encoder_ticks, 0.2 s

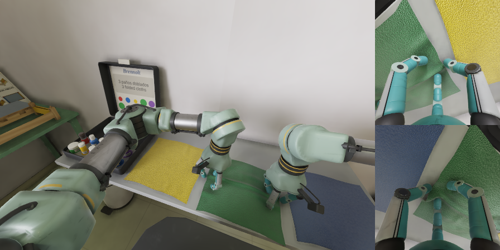R joints 99 35 -101 118 126 -104 24, 421 -154 17, -1 -8 -100, -1 100 -8, 36, tips 0 -22 147, 27 14 147, -22 13 147. L joints 84 20 -82 110 -139 128 134, 424 57 17, 0 8 -100, 0 100 8, 38, tips 0 23 147, 27 -15 148, -24 -13 147. Torso joints 245. Base. Head 20 36. Camera 105 29 476, 76 28 -59, 34 -94 0
3172,2449,901,3394,3480,864,2324,36,0,-22,147,27,14,147,-22,13,147,3003,2276,1120,3305,466,3509,3572,38,0,23,147,27,-15,148,-24,-13,147,245,0,0,2048,2276,2458

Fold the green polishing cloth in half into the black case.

3167,2445,898,3389,3472,863,2325,29,0,-17,147,29,17,147,-14,8,147,3002,2272,1114,3297,461,3507,3571,29,0,16,147,13,-8,147,-29,-17,146,244,0,0,2048,2275,2458
